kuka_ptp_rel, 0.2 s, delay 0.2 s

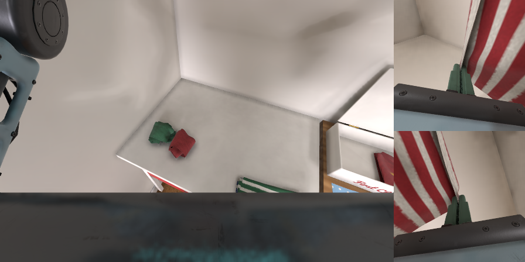R joints 138 14 -60 79 -1 -69 -32, 541 -105 1066, 81 -11 58, -57 6 82, 2. L joints 124 -5 -23 65 -10 -48 -60, 594 76 1079, 82 -9 57, 57 -5 -82, 2. Torso joints 469. Base. Head 0 55. Camera 143 0 737, 58 0 -82, 0 -100 0

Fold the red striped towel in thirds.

R: PTP_REL {A1 -2.77, A2 1.88, A3 0.22, A4 5.21, A5 0.33, A6 -2.37, A7 0.40}
R: GRIP(0.0)
L: PTP_REL {A1 -4.16, A2 0.75, A3 -0.69, A4 6.75, A5 -0.71, A6 -4.21, A7 -0.23}
L: GRIP(1.3)
